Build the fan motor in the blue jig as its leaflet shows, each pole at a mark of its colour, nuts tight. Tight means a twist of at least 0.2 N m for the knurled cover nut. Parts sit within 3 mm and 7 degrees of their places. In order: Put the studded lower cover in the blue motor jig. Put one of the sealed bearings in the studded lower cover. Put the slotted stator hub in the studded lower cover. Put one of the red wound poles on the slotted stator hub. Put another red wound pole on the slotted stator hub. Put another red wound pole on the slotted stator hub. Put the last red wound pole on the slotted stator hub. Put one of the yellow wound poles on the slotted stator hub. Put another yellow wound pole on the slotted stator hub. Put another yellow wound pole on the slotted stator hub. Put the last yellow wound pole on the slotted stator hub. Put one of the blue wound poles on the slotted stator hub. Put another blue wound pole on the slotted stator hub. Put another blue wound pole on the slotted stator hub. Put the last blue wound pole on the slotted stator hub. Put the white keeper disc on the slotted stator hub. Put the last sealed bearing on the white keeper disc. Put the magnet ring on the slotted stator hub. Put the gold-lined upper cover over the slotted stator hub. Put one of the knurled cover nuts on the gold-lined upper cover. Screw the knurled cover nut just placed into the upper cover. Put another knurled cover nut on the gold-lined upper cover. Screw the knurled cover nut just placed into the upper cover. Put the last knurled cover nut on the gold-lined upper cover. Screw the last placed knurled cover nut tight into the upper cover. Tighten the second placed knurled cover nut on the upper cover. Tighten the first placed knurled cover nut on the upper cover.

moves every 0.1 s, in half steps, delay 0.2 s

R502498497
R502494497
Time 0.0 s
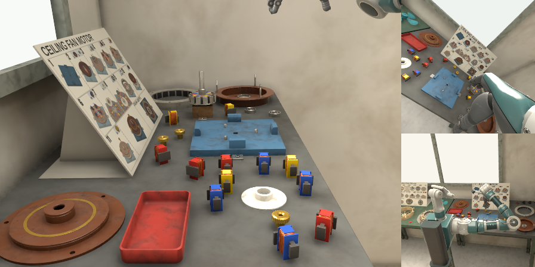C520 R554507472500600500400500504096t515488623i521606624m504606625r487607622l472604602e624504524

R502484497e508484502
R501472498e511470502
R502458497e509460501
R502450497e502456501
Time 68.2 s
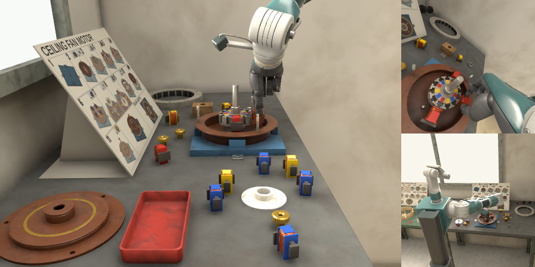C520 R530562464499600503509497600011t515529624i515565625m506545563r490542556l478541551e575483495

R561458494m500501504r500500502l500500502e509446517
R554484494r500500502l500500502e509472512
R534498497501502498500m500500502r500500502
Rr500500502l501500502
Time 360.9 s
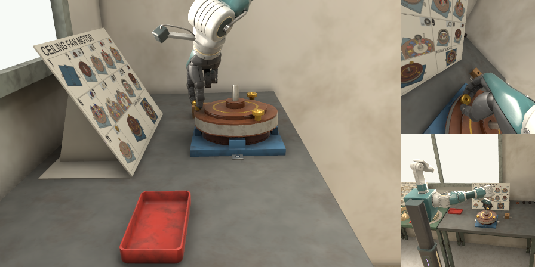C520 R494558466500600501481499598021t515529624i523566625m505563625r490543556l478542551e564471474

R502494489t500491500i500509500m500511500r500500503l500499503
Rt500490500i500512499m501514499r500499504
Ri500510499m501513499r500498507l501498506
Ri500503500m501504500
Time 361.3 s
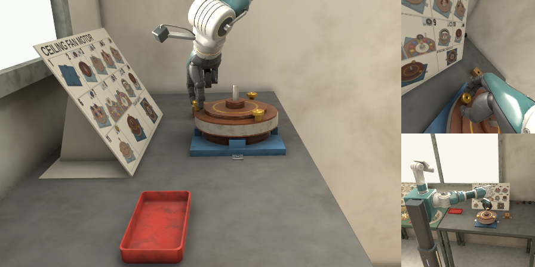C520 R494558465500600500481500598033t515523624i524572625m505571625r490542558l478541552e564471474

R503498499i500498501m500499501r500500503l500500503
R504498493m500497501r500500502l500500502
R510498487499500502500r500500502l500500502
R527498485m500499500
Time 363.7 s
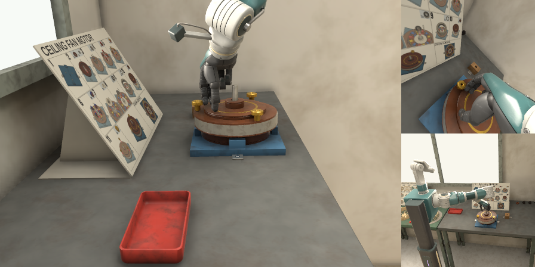C520 R502558459499600500481500598044t515517624i523576625m506577625r490541566l478540559e568471476

R442498485i502503501
R442500501
R450502515i502506501m501505501
R476506530i500501500m502510503
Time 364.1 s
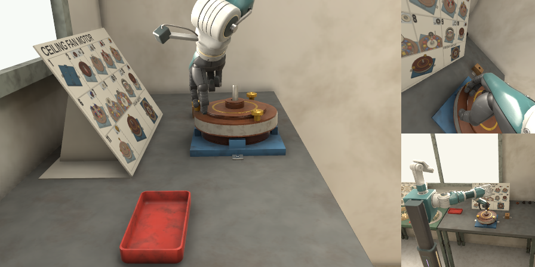C520 R494557455499600500482500598039t515517624i523574625m504569623r490541566l478540559e560472472

R505504535m502511503
R533500531
R548498516m500505501
R556498507m499500500
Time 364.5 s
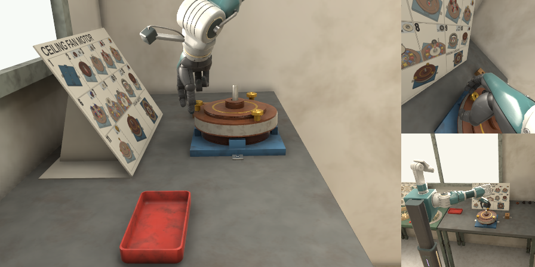C520 R490558461499600500481500598046t515518624i524577625m508580626r490541566l478540559e561472472

R553498500i500499500m499497500
R545500486m499496499
R529500473i499493499m499496499
R503500467i499495499
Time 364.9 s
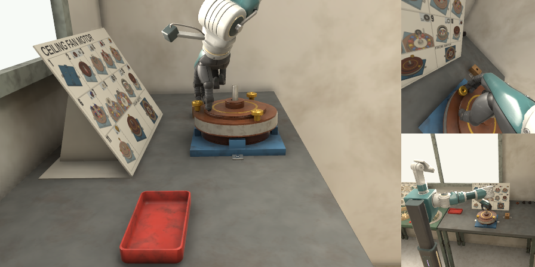C520 R501558462499600500481500598047t515517624i524579626m507579626r490541566l478540559e568472476

R479500469i500498500e466496483
R457498478i500500501m500499500
R442498485i502502501
R444500500i502507501
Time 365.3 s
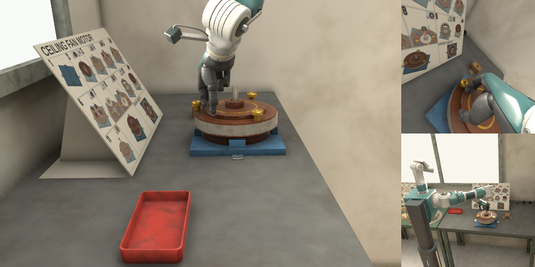C520 R498558456499600500481500598041t515517624i522570625m506577625r490541566l478540559e562471473

R450502515m501505501
R476506530i500501500m502509503
R504506537m502511503
R531500530m501510502
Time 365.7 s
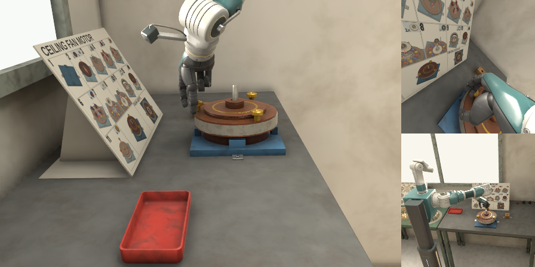C520 R489558456500600500481500598041t515518624i524577626m506570624r490541566l478540559e557472470

R549496519
R559498511
R556500502m499497500
R546500487i498495499m499496499
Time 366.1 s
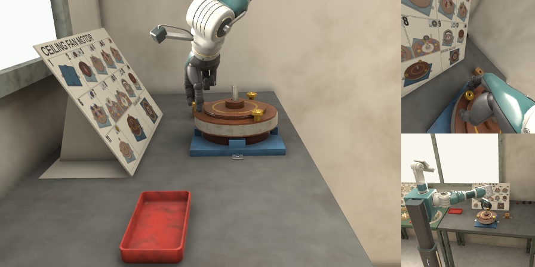C520 R494558462499600500480500598048t515518624i525578626m507583626r490541566l478540559e563471474

R528500472i498493499m499495499
R500500468i499496499
R479500469i500499500m500498500
R459498479i501501500
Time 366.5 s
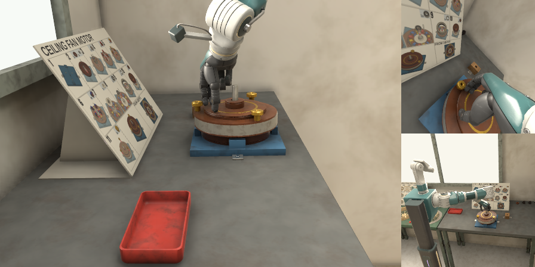C520 R501558458499600500481500598044t515517624i523575625m506577625r490541566l478540559e567472476

R443498486
R442500501i503506501
R447502516i502506501m501505501
R467506534i500502500m502509502
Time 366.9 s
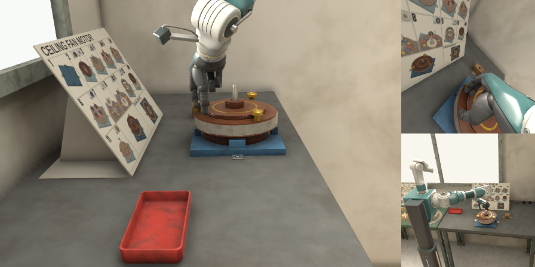C520 R492557455499600500482500598039t515517624i524575625m505568623r490541566l478540559e559472471

R488504544i499500500m502510502e509496505
R524498542m501505501e528490519
R548494530m500500501
R540498514500500500500m499498500
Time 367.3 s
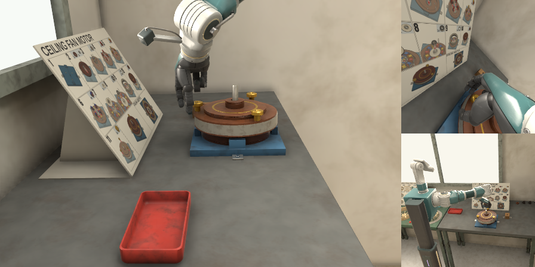C520 R489559463500600500481500598045t515518624i524577625m507578625r490541566l478540559e560471472

hold
R502500497
hold
hold
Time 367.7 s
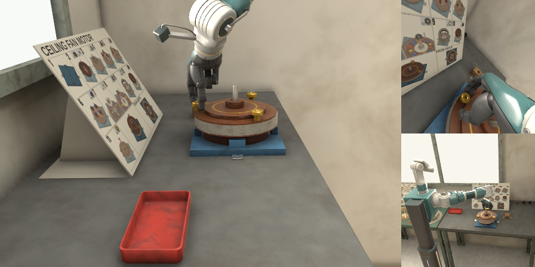C520 R494558465500600500481500598044t515517624i524576625m506576625r490541566l478540559e564471474

R503498490
R506498482
R523498483
R541500489
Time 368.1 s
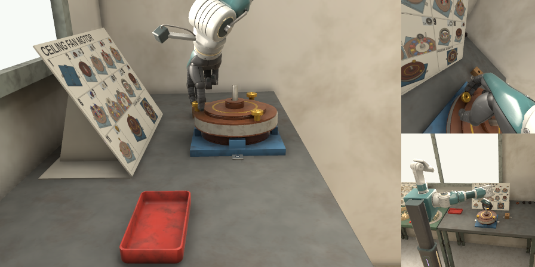C520 R494558463500600500481500598044t515517624i524577625m506576625r490541566l478540559e564471474

R544500484
R532500472i499493500
R504498465i500493500
R478500466
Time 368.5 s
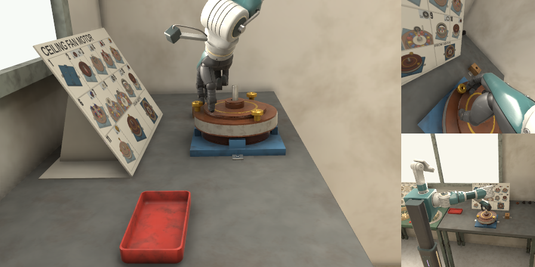C520 R501558460500600500481500598045t515517624i524578625m506576625r490541566l478540559e567471476

R456500477
R440500484i502501500
R442500501i502505500
R445500515i501505500
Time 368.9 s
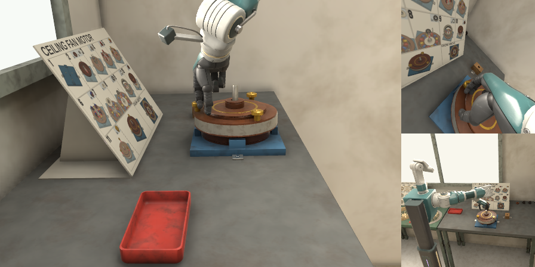C520 R497558455500600500482500598039t515517624i523570625m504574625r490541566l478540559e562472473

R475506532m502509502
R505504535m502510503
R531498527m501504501
R542496515m500501500
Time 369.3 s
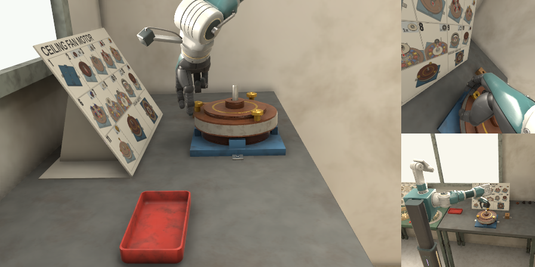C520 R488559460500600500481500598044t515518624i524576625m507577625r490541566l478540559e558472471

R529496514m499497499
R510498519m499495499
R498498515
hold
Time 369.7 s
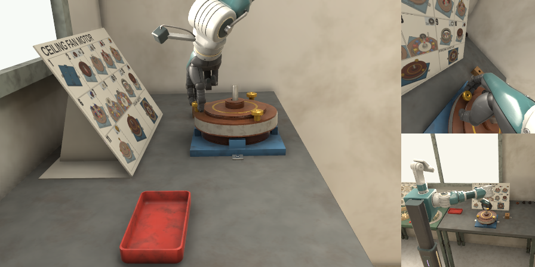C520 R494558464500600500481500598045t515517624i524576625m507578625r490541566l478540559e563472474

R501498498
hold
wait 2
R504500489
R510500483
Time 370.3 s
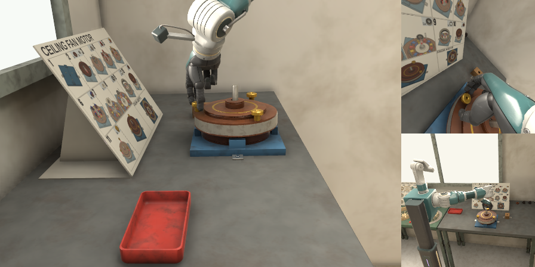C520 R494559465500600500481500598044t515517624i524576625m507577625r490541566l478540559e564472474

R528498484
R543498490
R545500482i499497500e517492510
R533500475i498494500e505492503
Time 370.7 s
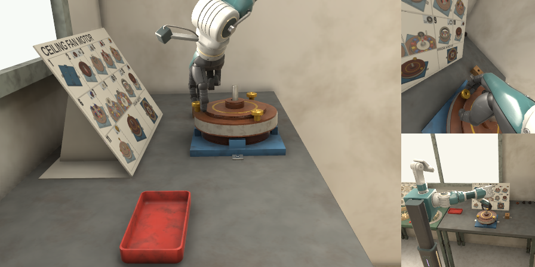C520 R498559463500600500481500598046t515517624i525581625m507577625r490541566l478540559e567472476

R513498498i499496500e507498504
R493500528
R468500532i500501500
R450498515
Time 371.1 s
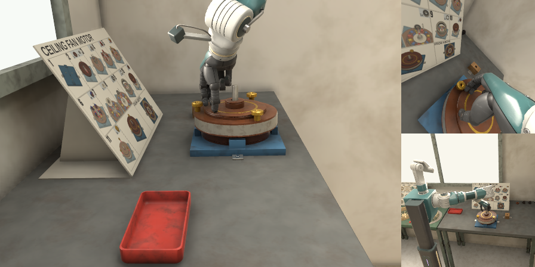C520 R501559463500600500481500598043t515517624i523574625m507576625r490541566l479540559e568471477

R460498498
R484498495
hold
hold
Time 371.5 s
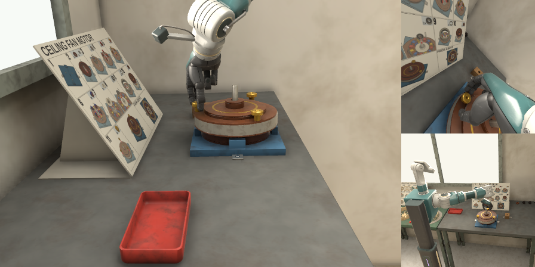C520 R493559465500600500481500598044t515517624i523576625m507576625r490541566l479540559e564471474

hold
R501500503t500502500i500497500m500497500
R500500507t500504500i500495500m500495500
hold
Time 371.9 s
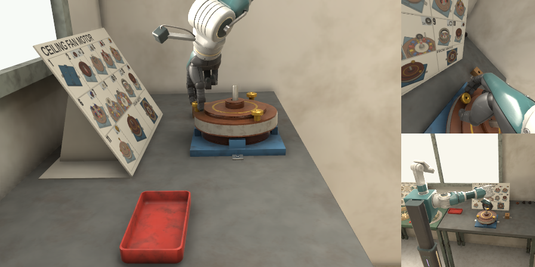C520 R494559465500600500481500598043t515518624i523576625m507576625r490541566l479540559e564471474

R502498501t500504500i500495500m500495500
Rt500503500i500495500m500495500
Rt500503500i500495500m500495500
Rt500503500i500495500m500495500
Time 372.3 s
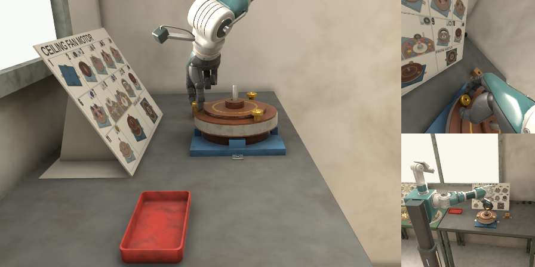C520 R494559466500600500481500598032t515522624i523569625m507569625r490541566l479540559e564471475

Rt500503500i500495500m500495500
Rt500503500i500495500m500495500
R503498499500502500500t500504500i500495500m500495500
R503498499500514500500i500499500m499500500
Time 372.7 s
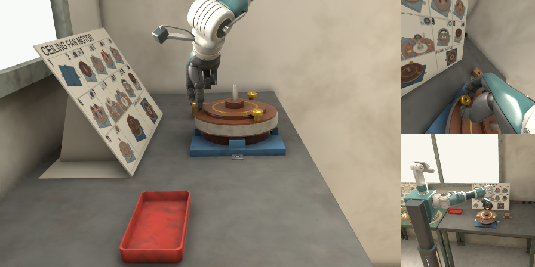C520 R493559466500600500481500598024t515525624i523564625m507564625r490541566l479540559e564471475

R502498497500532500500t500499500i500499499m500499499
R502498497500556500500t500509498i499495498m500495498r500500499
R501498498500572500500t501518495i498490497m500490496r500500497l500500498
R501498498501580498500t502525492i498486496m499488495l501500497
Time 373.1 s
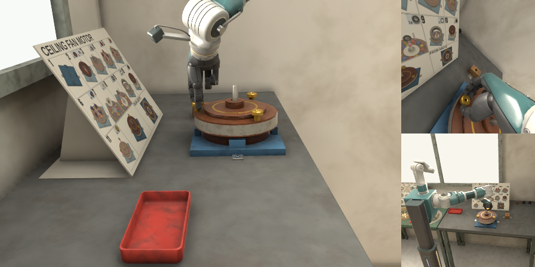C520 R494559467500600499503501600020t515527624i524562625m506562625r490541566l479540559e560472472

R502498497503582499500t503520494i498489497m499491496r500500497
R501498498502584501500t503516495i499492497m499493497r500500497l501501498
R501498498500584500500t504516495i498491497m500492497r500500497l500500498
R503498499500582500500r500500497l500500498
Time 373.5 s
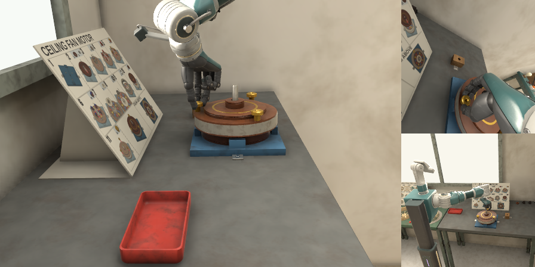C520 R493559466500600500559500581017t514529624i524561625m506561625r490541562l479540556e551476465

R501498498500580500500t504519494i498490496m500491496r500500497l500500498
R500498500500570500500t504516495i498491497m500492496l500501498
R500498500500560500500t502515496i499491498m500492497r500501497l500501498
R502496501502556501500t502518495i498489497m500490496l500501498
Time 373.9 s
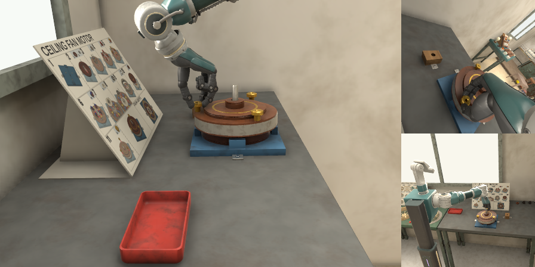C520 R494559466501600500593500537014t514531623i524560625m506560624r490541559l479540554e545481460

R502498501501556503500t503520494i498488496m499489496
R502498501501554503500t504523492i497487495m499487494r499501499l500501499
R500498500502554501500
R501498498502554501500r499501499
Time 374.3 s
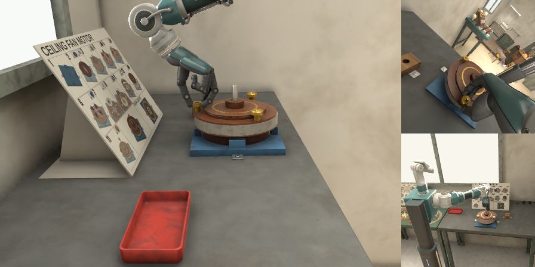C520 R494559466500600500600500501016t513530624i524560626m506561625r490542557l479541552e544483458

R502498501499554502500i497487495r500501499
R502498501499554502500
R502498501502552501500
R500498500502540501500
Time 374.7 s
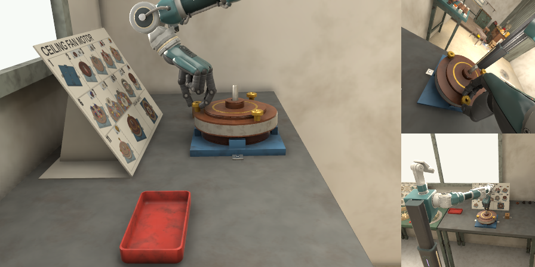C520 R494559466501600499593499463015t513530624i524560626m505561625r490543556l478542551e543486457

R500498500501524503500t506523492m500486494
R500498500501510503500
hold
hold
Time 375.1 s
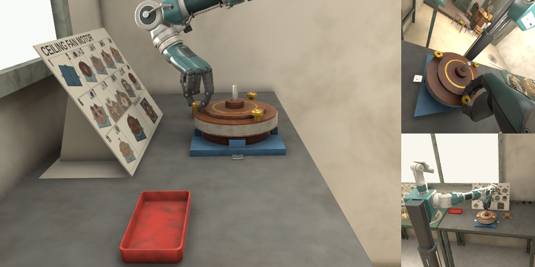C520 R494559466501600499581499441015t513530624i524560626m505561625r490543556l478542551e544487457

R501498498502516501500
R502498497502532501500
R501498498501544503500
R501498498501550503500e524496523
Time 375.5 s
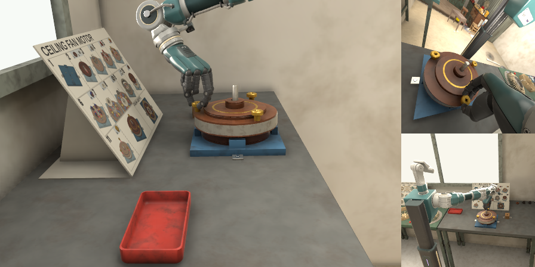C520 R494559466501600500576499434015t514530624i525560626m505561625r490543556l478542551e545487458

R501498498501554503500t506523492i497485495
R501498498502554501500
R501498498501556503500
R501498498501556503500
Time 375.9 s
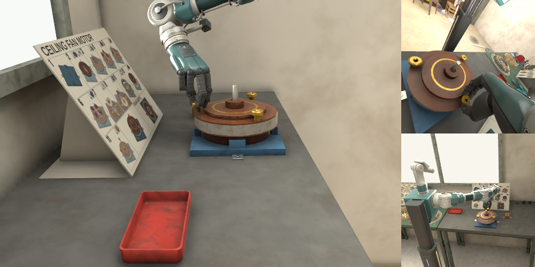C520 R494559466501600500543499410015t514530624i525560626m505561625r490543556l478542551e552486465

R501498498501556503500
R501498498502552501500
R501498498501540503500
R503498499499526502500
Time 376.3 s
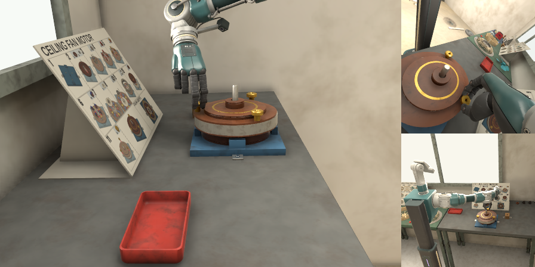C520 R493559466501600500505500400015t514530624i525560626m506560625r490543556l478542551e563486472

hold
hold
hold
Rt504512496i497492497m500493497
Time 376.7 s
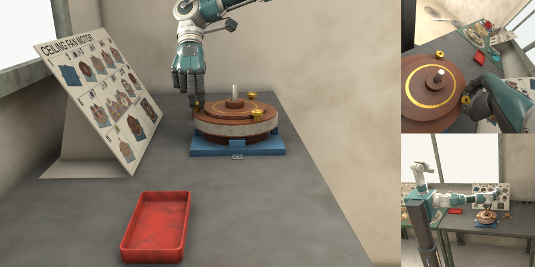C520 R493559466500600499494499400015t514530624i525560626m506560625r490543556l478542551e566485474

R501500498502502501500t500499500i500499500m500499500
Ri500501500m500501500
R501498498502494501500t500499500i500502500m500502500
R501500498500468500500t500499500i500502500m500502500
R501500498500440500500t500498500i500502500m500502500
R501500498503420499500t501492500i500510499m500509499r500499504l500498502
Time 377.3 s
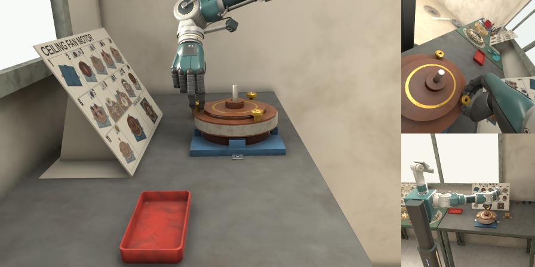C520 R493559466500600500498500400020t513528624i526562626m506563626r490543556l478542551e564486472

R504498498503408499500t501494500i499512498m500510499l500499502
R507498500501402498500t501497500i499511498m501507499r500498507l501498505
R507496500501402498500t501500500i499507499m501501500r500498506l501498505
R504496498500402500500i499501500l500499505
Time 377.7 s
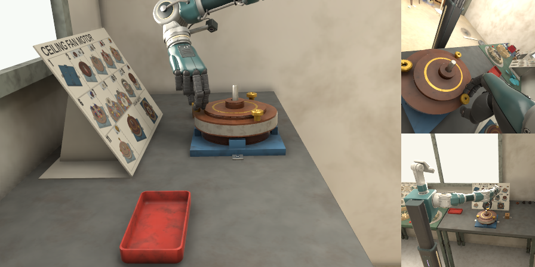C520 R493559466500600500554500416035t514522624i525571625m506572625r490542559l478541553e549487461

R504498498502402501500i499497501r500500502l500500503
R504498498502402501500i500496501r500500502l500500502
R504498498501402498500i500497501
R502498497501402498500e505474507
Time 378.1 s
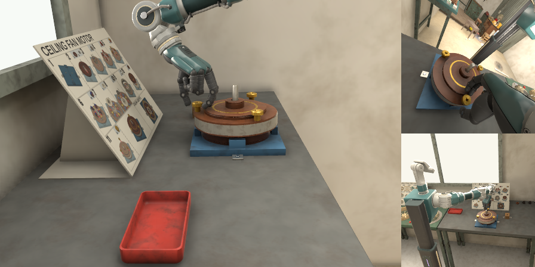C520 R493559467499600500596501471036t515522624i523574625m507571625r490540565l479539559e544485457

R502500497500404500500
R504498498500414500500
R504498498500428500500
R504500498500458500500
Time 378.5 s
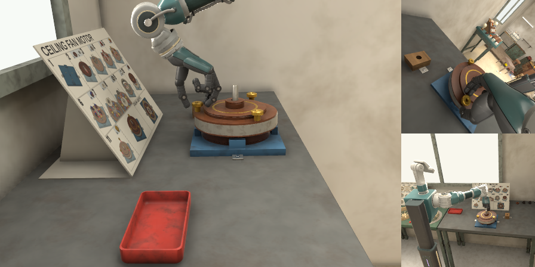C520 R493559467500600500592500539034t515522624i524572625m507571625r490540566l479539559e546479461

R502498497
R501498498500498500500
hold
hold
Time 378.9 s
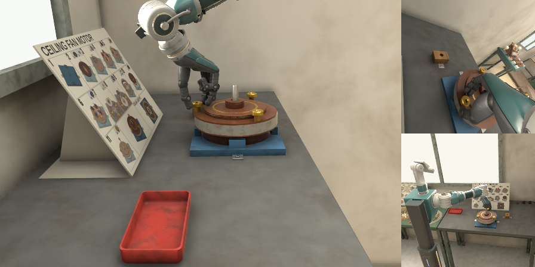C520 R494559466500600500579500562034t515522624i524572625m507571625r490540566l479539559e548478463

R505500496500502500500t500502500i500497500m500498500
R503500495t500504500i500495500m500495500
Ri500495500
R502498497t500503500i500495500m500496500
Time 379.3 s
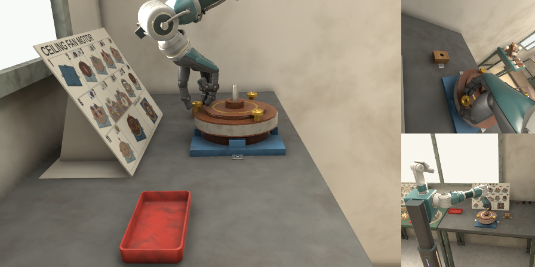C520 R494559466500600500579500562032t515523624i524570625m507570625r490540566l479539559e548478463

Rt500503500i500495500m500495500
Rt500503500i500495500
Rt500503500i500495500m500495500
Rt500501500i500500499m500495500
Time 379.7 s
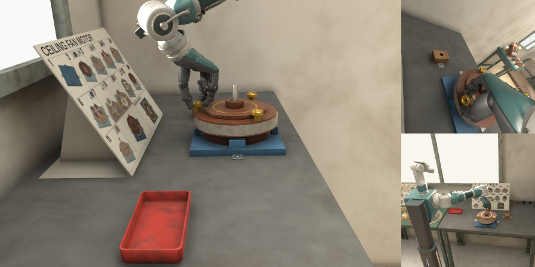C520 R494559466500600500579500562022t515527624i524564626m507564625r490540566l479539559e548478462

Rt500499500i500498499m499500500
R502500497500502500500t501509498i499494498m499497498r500500499l500500499
R502500497500516500500t502519494i498489497m499493496r500500497l501500497
R501498498502532501500
R501498498502544501500r500500497
R502498497500552500500t504517495m500493497r500500497l501500497
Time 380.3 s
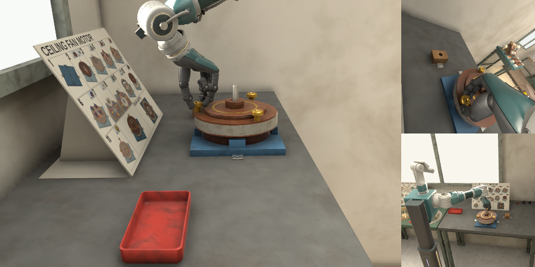C520 R494559466500600500583500555017t514529624i524562625m506561624r490540564l479539558e547479461

R502498497500556500500t506519494i498489496m500491496
R502498497500554500500t508522493i498488496m500489496r500500497
R502498497500534500500t509524492i498488496m500488495r500500497l500500498
hold
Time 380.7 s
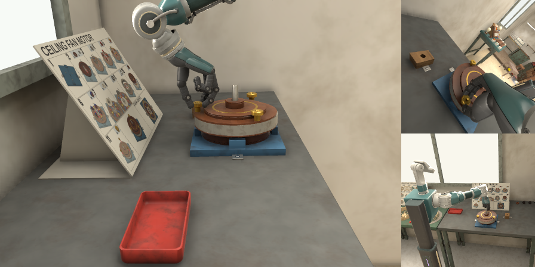C520 R494559466500600500598499521017t510530623i524561625m506562625r490540561l480539555e544482458

Rt510523492r500501497l500501498
Rt511523492
R504498498499504502500t512527490i497486495m498486494l500501499
R504498498501518503500t512531487i497484494m498484492r499501499l500501499
